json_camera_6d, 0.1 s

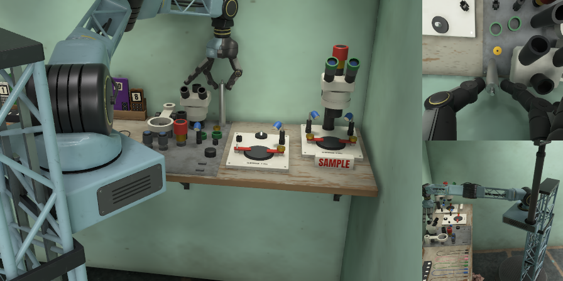R 40 -208 1727, 1 90 43, -99 -6 15, 26, tips 0 -26 176, 30 125 157, 0 24 177, -30 121 160. Base. Camera 717, -1 -90 -43
{"arm": {"position": [0.040, -0.208, 1.727], "rotation": [-0.158, 0.427, -0.890, -0.987, -0.062, 0.145], "gripper": 0.026, "thumb": [0.000, -0.026, 0.176], "index": [0.030, 0.125, 0.157], "middle": [0.000, 0.024, 0.177], "ring": [-0.030, 0.121, 0.160]}, "base": [0.000, 0.000, 0.000]}

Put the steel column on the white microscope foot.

{"arm": {"position": [0.040, -0.208, 1.727], "rotation": [-0.158, 0.427, -0.890, -0.987, -0.062, 0.145], "gripper": 0.018, "thumb": [0.000, -0.022, 0.176], "index": [0.030, 0.125, 0.157], "middle": [0.000, 0.021, 0.178], "ring": [-0.030, 0.124, 0.157]}, "base": [0.000, 0.000, 0.000]}
